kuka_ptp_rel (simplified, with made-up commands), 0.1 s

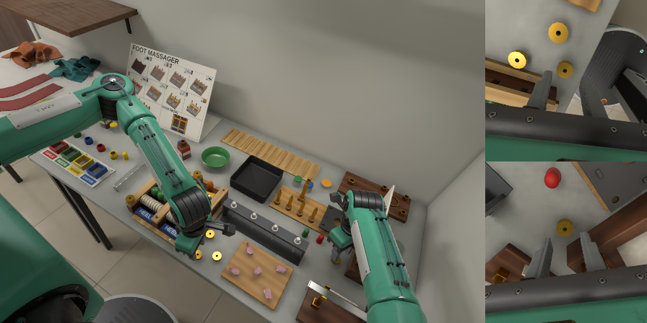R joints 86 60 -98 85 85 -84 -38, 616 -476 57, -6 -10 -99, 90 -44 0, 39. L joints 90 -3 -104 105 86 -76 32, 378 -140 57, 0 0 -100, -97 -24 0, 39. Torso joints 600. Base. Camera 149 -403 780, 59 36 -73, 58 -81 6

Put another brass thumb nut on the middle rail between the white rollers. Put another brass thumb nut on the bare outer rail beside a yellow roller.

R: PTP_REL {A1 -0.01, A2 -0.09, A3 0.03, A4 0.01, A5 -0.01, A6 -0.03, A7 0.10}
L: PTP_REL {A1 0.01, A2 0.14, A3 -0.02, A4 0.11, A5 -0.02, A6 0.01, A7 -0.03}
